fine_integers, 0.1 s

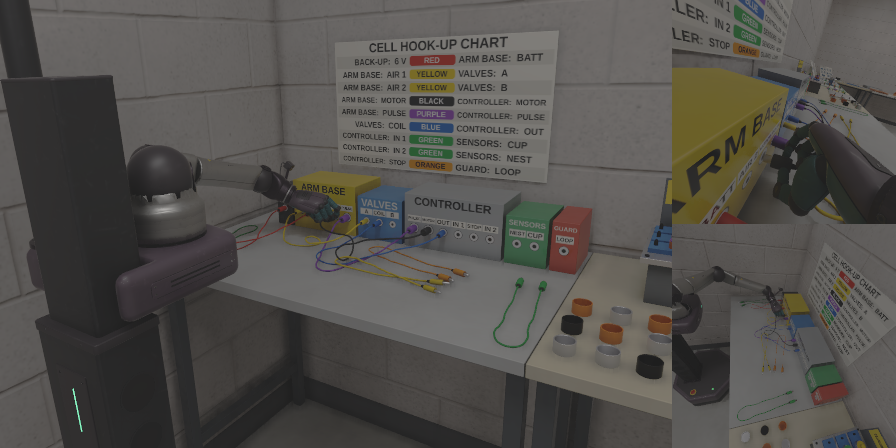R 712 95 47, 47 -23 -85, 5 -96 29, 6, tips 16 33 106, 19 61 109, 6 46 62, -10 43 56, -22 42 51. Base. Camera -541 -783 509, 79 54 -29, 56 -83 -4
71169,9549,4657,27791,1668,6867,573,1621,3253,10613,1910,6095,10864,599,4558,6225,-988,4313,5558,-2210,4241,5059,0,0,0

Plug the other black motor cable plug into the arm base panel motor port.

69277,9459,4653,27783,1775,6875,0,2021,4753,9913,2110,4495,9964,601,4560,6217,-1030,4308,5476,-2176,4241,5057,20,2,-1
